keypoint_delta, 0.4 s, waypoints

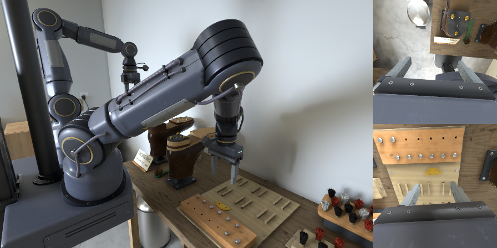R 127 353 605, -1 100 0, -66 0 75, 72. L -270 133 977, 0 100 0, 63 0 -78, 110. Base. Camera 473, 0 27 96, 100 0 0

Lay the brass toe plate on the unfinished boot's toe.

R503606495502500501502500501 L500500500 B500500500
